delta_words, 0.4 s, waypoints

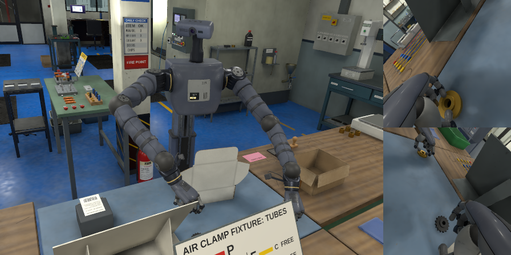R 34 754 893, 0 100 1, 90 1 -44, 32, tips 16 15 109, 15 80 111, 6 44 74, -10 40 66, -21 39 60. L 453 845 956, 0 100 1, 2 0 100, 14, tips 16 -26 107, 18 -66 107, 6 -45 63, -10 -41 57, -22 -41 52. Base. Camera 851, 3 41 91, 100 -6 0

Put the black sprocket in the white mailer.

R right 46 down 23 near 37 cw 8 close 11t500506497i501494497m500500499r500501499l500500499 L right 1 up 47 tipaway 0 close 14t503482492i503516492m500500500r500499499l500500500 B500500500
